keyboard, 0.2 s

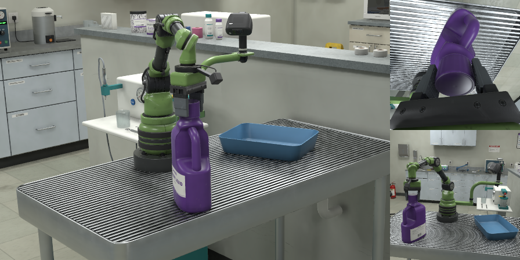R -27 384 1680, -1 100 0, -56 0 -83, 57. Camera 649, -1 25 97, 100 3 0

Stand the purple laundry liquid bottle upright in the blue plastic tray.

> x10
